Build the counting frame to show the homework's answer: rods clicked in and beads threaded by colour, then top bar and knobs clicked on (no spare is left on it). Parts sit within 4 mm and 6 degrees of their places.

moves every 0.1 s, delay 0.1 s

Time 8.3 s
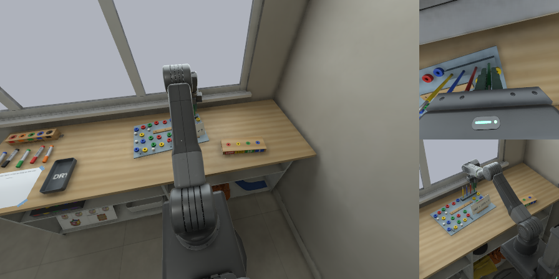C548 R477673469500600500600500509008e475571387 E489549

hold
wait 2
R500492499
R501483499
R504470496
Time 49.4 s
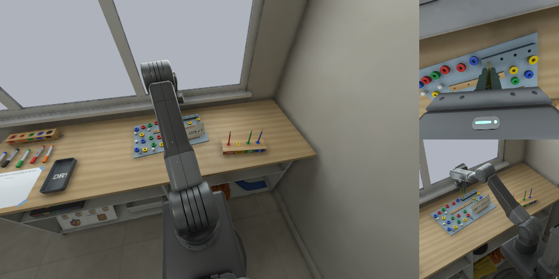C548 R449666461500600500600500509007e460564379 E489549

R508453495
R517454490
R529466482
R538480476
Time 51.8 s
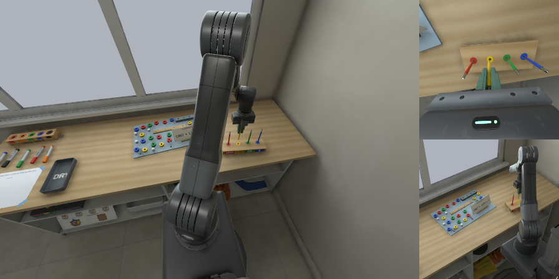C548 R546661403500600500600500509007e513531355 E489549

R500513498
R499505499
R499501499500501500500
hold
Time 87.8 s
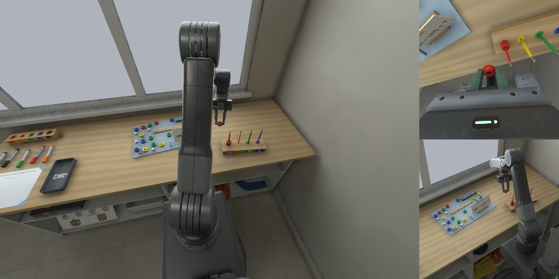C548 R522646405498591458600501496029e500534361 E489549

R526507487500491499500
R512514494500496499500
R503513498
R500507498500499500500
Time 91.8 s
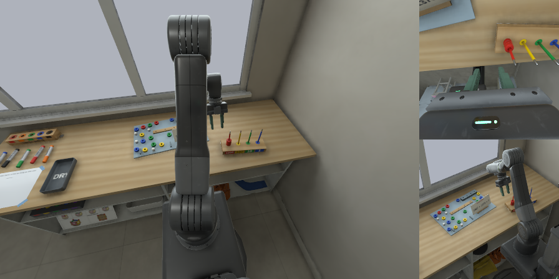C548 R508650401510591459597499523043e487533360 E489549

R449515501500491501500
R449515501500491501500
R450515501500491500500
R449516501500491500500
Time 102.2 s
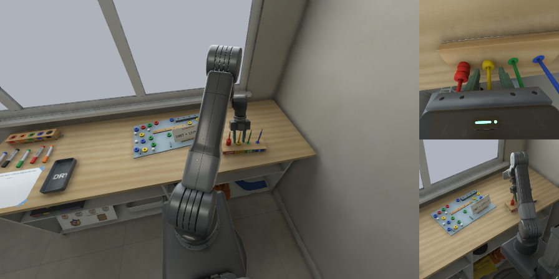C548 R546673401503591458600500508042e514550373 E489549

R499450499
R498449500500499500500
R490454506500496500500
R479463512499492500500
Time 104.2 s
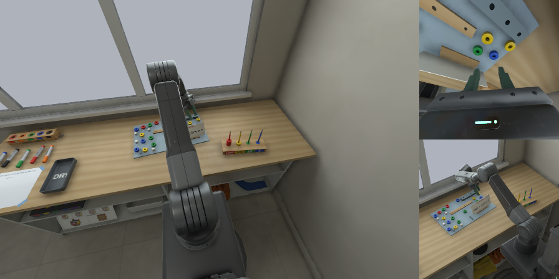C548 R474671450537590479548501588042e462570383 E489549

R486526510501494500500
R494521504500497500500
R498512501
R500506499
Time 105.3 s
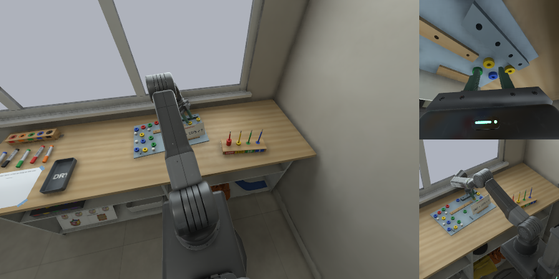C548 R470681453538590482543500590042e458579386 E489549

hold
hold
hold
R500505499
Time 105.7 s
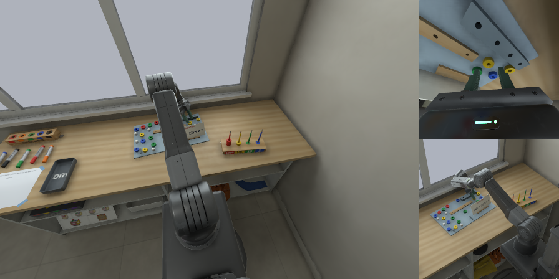C548 R471681453538590482543500590042e458579386 E489549

R500510499
R501512499
R501511499
R501508499
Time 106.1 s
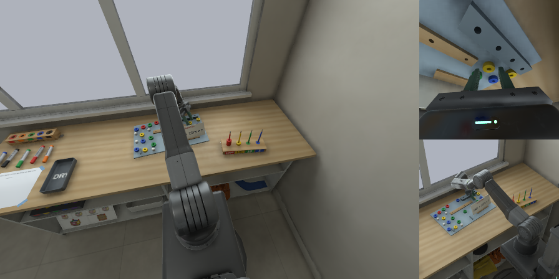C548 R471686452538590481543501590042e458582387 E489549

R500504499
hold
hold
R500500500500500500460
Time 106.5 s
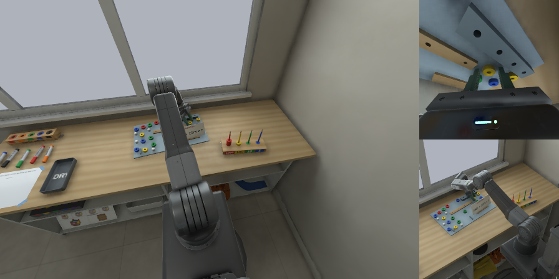C548 R471687452538590482543500590042e458583387 E489549

R500499500500500500460
R501499499501500500460
hold
hold
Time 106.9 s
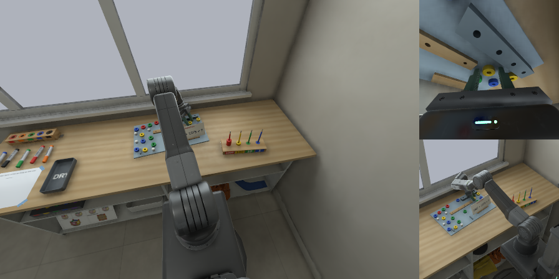C548 R471687453538591482543500590029e458583387 E489549

R500499499500500500471
hold
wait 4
R501492499
R502482499
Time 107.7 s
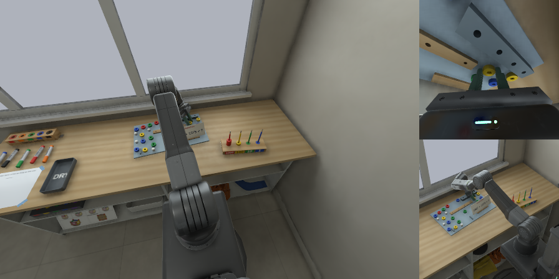C548 R471686452538591482543500590029e458582386 E489549

R505468496500502500500
R510459493500504500500
R518456487500507500500
R527460481499510500500
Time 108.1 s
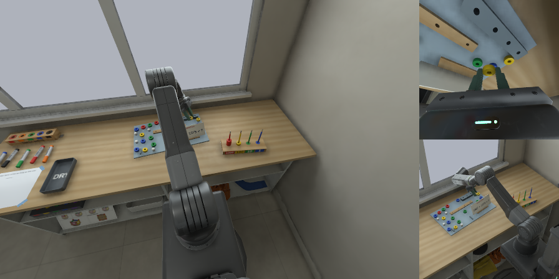C548 R475670449537591480548499588029e462569382 E489549

R536468476499514500500
R541477472500516500500
R543483471500517500500
R543485470500517500500
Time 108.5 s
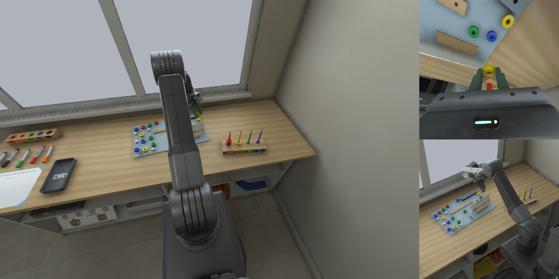C548 R492659438531591472567500574029e474554377 E489549

R543487470500517500500
R544487470500517500500
R544487471499517500500
R543487471499517500500
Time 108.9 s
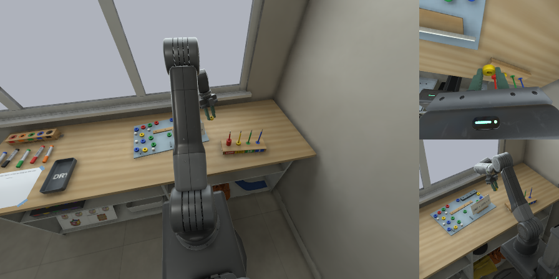C548 R512653425522591465584500554029e487545372 E489549

R543487471500517499500
R543487470500517499500
R543487470500517500500
R542488471500517500500
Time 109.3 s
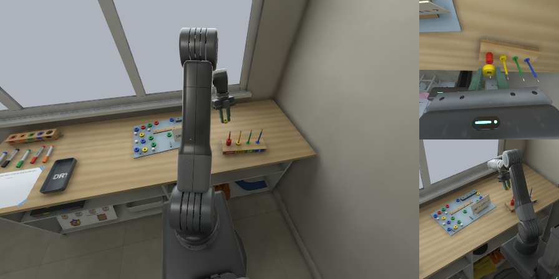C548 R531648412512591460595500530029e500538366 E489549

R540491473500516499500
R536495476500514499500
R523506483499509500500
R511514492500504500500
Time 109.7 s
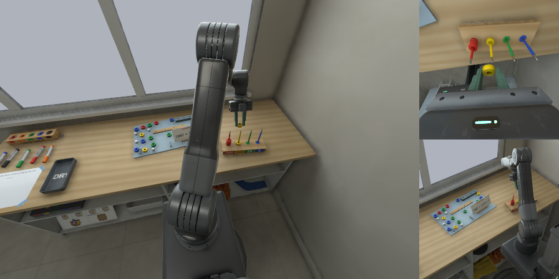C548 R546647402504591458600500510029e510537362 E489549

R503513497
R500506498
R499501499500500500500
R499500499
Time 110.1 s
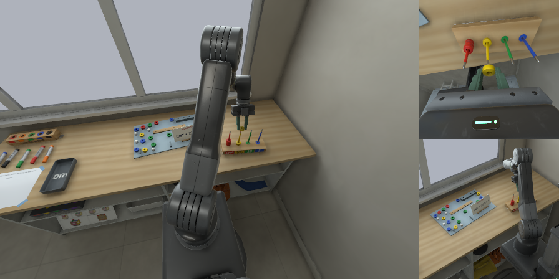C548 R547651402504591458600500509029e511538364 E489549

hold
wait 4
R498499499
hold
hold
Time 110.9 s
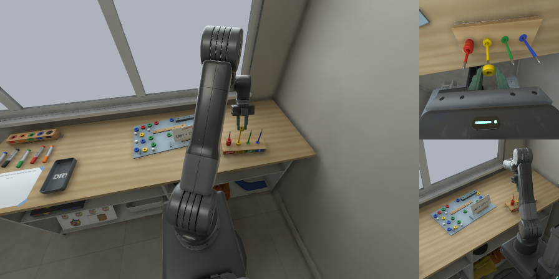C548 R546651402504591458600500509029e511538364 E489549

hold
R499503498
R499507498
R500511498
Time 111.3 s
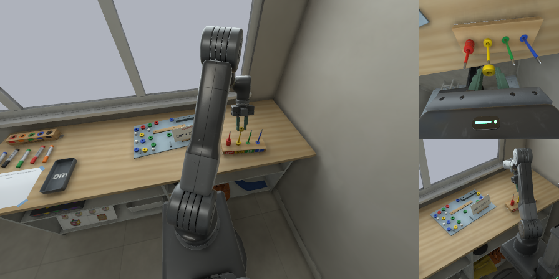C548 R546653402504591458600500509029e511539364 E489549

R500514499
R499516499
R499518499
R499524499
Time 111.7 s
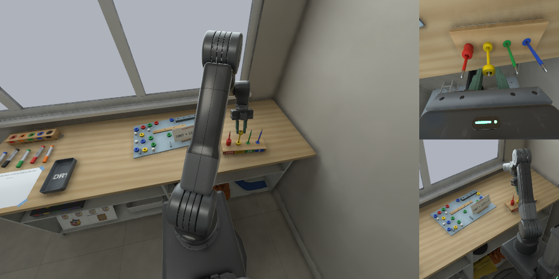C548 R546660402504591458600500509029e512543368 E489549

R500530499
R500531499
R499528499
R499520499
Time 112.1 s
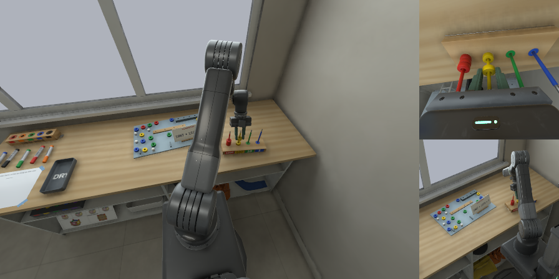C548 R546673401504591458600500509029e514550374 E489549

R499512499500500500514
R500505499
hold
hold
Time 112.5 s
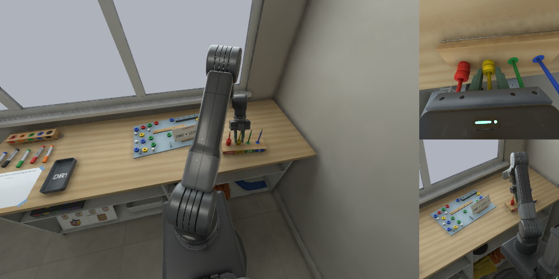C548 R546677401504590458600500509041e514553375 E489549

R499499499
hold
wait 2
R499492499
R499483499
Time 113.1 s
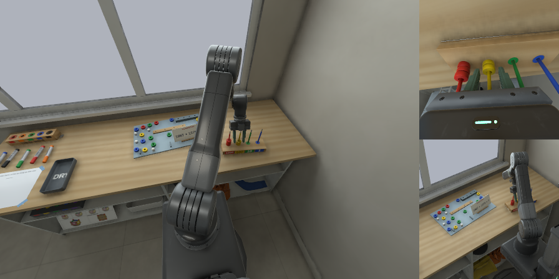C548 R546677401504590458600500509043e514552375 E489549

R499469499
R499458499
R499451500
R495451502
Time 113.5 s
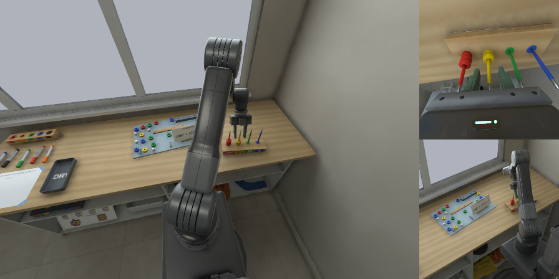C548 R546662401504591458600500509043e512542367 E489549

R481463509500501500500
R466480516500502500500
R457496521
R454507522500502500500
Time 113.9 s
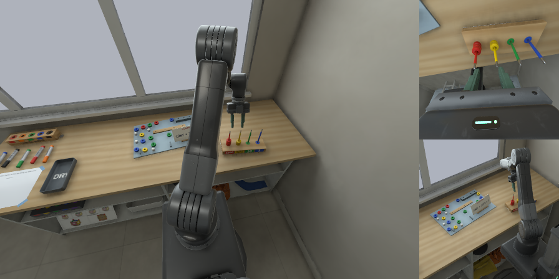C548 R536649407503591458600500507043e504539366 E489549

R454511523500502500500
R454512522500502500500
R454511523500502500500
R454511523500502500500
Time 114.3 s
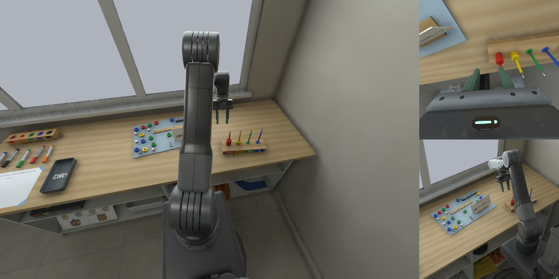C548 R516654418502591458600499504043e494545372 E489549

R454512523501502500500
R454512523501502501500
R455511522500502501500
R455512522500502500500
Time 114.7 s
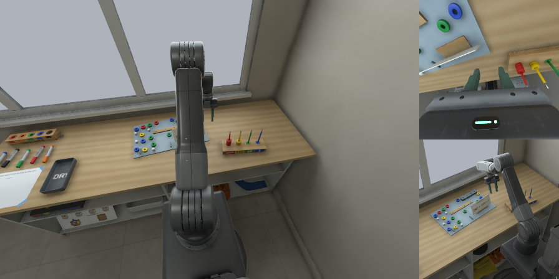C548 R496659428501591458600500501043e483554379 E489549

R456516522501502500500
R459521521
R469528516500501501500
R478534510500501501500
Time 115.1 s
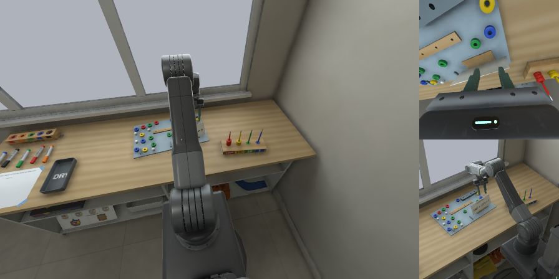C548 R477667438500591458600499499043e474567385 E489549

R489530505
R495522502
R499513500
R500507499
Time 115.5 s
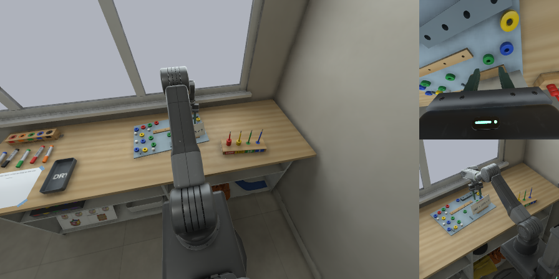C548 R472680441500591458600500498043e472575388 E489549

hold
hold
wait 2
R501499499
hold
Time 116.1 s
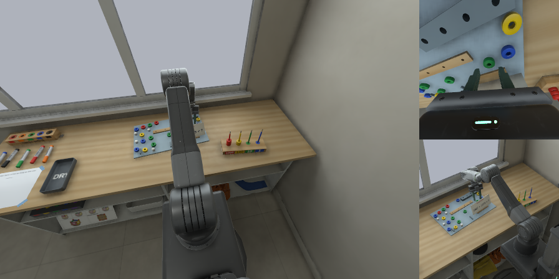C548 R473681441499591458600500498043e472576388 E489549

R501499499
hold
hold
R500505499
R500510499
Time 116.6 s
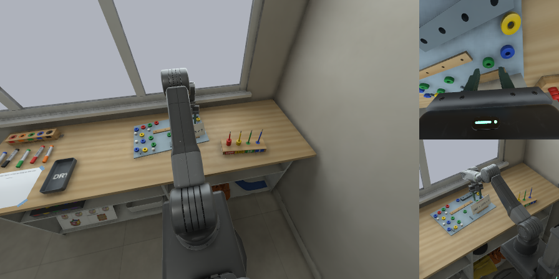C548 R473681441499591458600500498043e472576388 E489549

R500512499500501500500
R500511499
R500508499
R500504499
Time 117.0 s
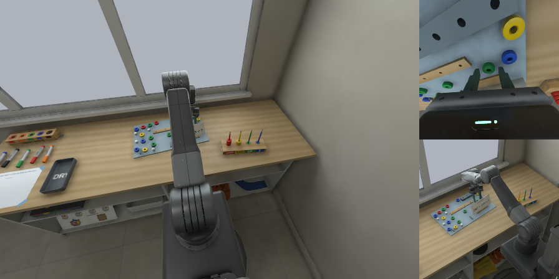C548 R473686440499591458600500497043e472579389 E489549

hold
hold
R500499499500500500460
R500499499500500500460
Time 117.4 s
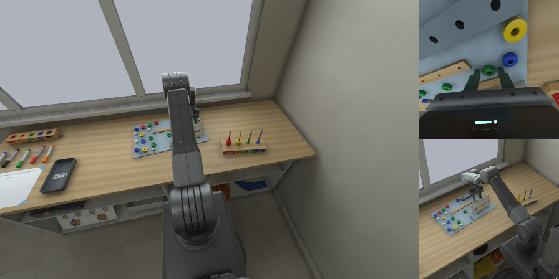C548 R473687440499591458600500498043e472580389 E489549

R500500500500500500460
R500500500500500500470
hold
hold
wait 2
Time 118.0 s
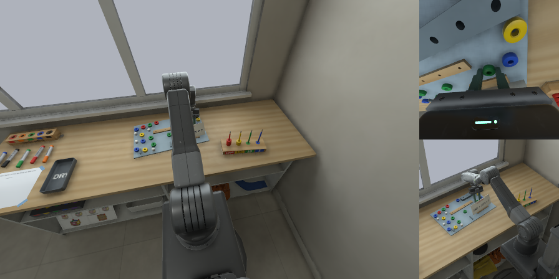C548 R473687441499590457600500498029e472580390 E489549

hold
R500492499
R501483499
R503469498
R507458496
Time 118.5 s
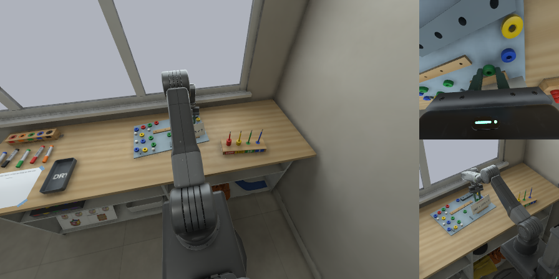C548 R473680440499591458600500497029e472575388 E489549

R513453493500499500500
R520454490
R529459487500499500500
R536465484
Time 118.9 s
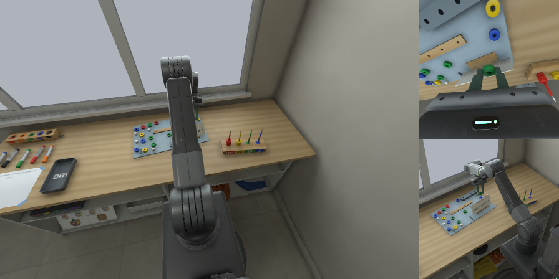C548 R482660437499591458600500499029e478559381 E489549

R541473482500499499500
R545480481500498499500
R547486480499498500500
R548491479499498500500
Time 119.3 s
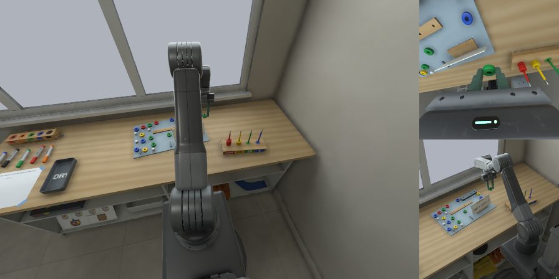C548 R501651429500591458600500501029e488549375 E489549

R548493479500498500500
R548493479500498500500
R548493478500498499500
R548493479
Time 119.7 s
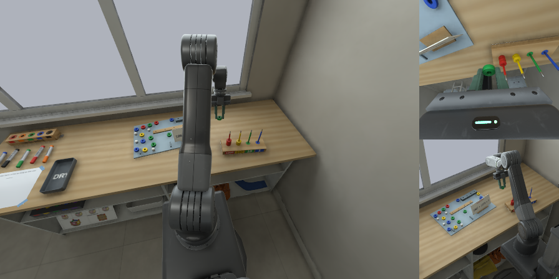C548 R523648419501591458600500504027e499543371 E489549

R548493479500498499500
R548493479
R547493479500498500500
R547493479500498500500
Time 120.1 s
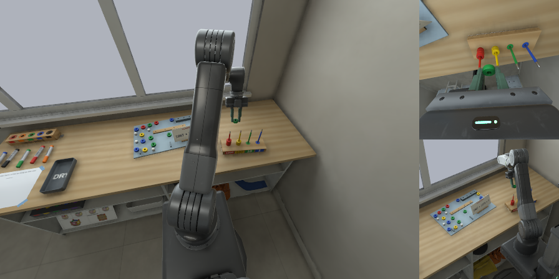C548 R544645410502591458600500506027e510540366 E489549

R544497480
R538502482500499499500
R524510488
R510515494
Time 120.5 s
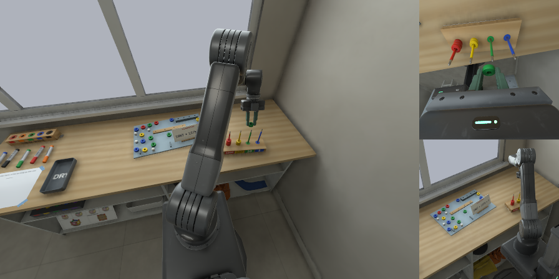C548 R560647403503591458600500508027e518541364 E489549

R503512498
R500506499500499500500
hold
hold
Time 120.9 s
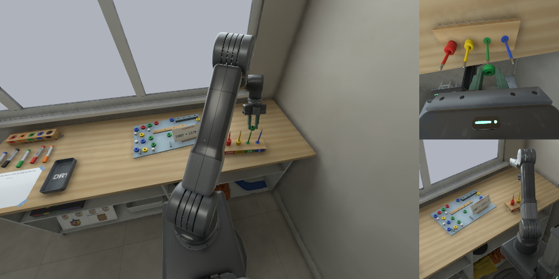C548 R561651403504591458600500509027e519542365 E489549

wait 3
R499499499
hold
hold
R498504499
R498509498
R499512498
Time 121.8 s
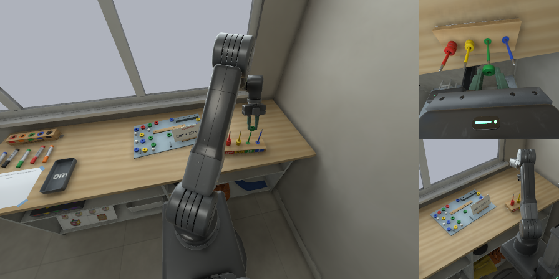C548 R561653403504591458600500509027e519543366 E489549

R500514499
R500518499
R499522499
R499528499
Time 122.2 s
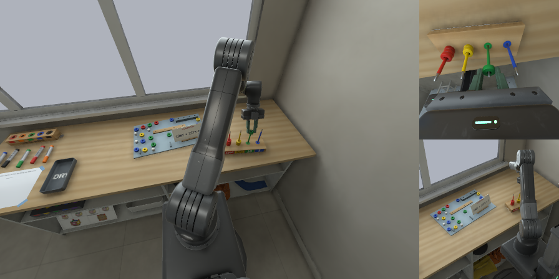C548 R561661403504591458600500509027e520548369 E489549

R499535499
R499536499
R499532499
R500523499
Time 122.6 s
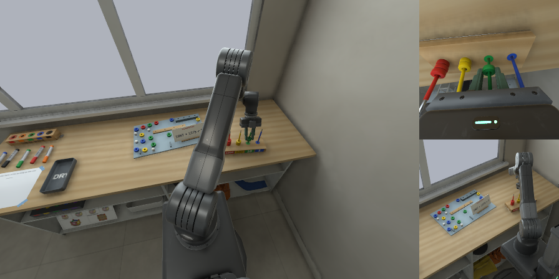C548 R561677403504590458600500509027e522557375 E489549

R500514499501500500515
R499506499
hold
hold
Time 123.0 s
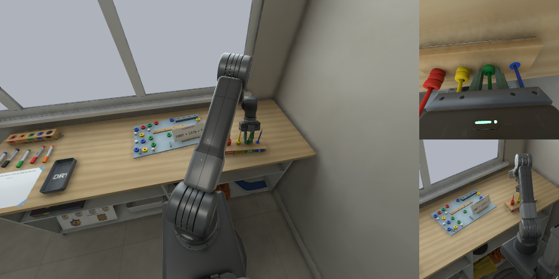C548 R561681403504591458600500509042e523559376 E489549

hold
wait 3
R500491499
R500482499
R499468499
